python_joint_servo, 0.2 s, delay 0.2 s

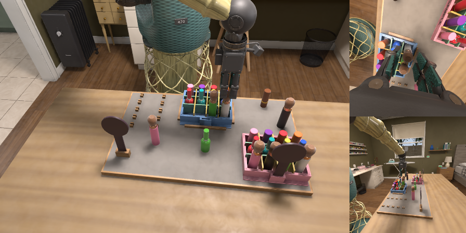R joints 129 13 55 97 -53 -66 -11, 716 73 166, 1 0 -100, 96 -27 1, 40. Torso joints 540. Camera 1295 -151 679, -69 6 -72, 13 99 -5
arm.servo_j([2.244, 0.233, 0.953, 1.688, -0.917, -1.153, -0.197])
arm.gripper.move(0.040)
torso.move(0.540)

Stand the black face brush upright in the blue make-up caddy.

arm.servo_j([2.227, 0.113, 1.011, 1.504, -0.852, -1.242, -0.222])
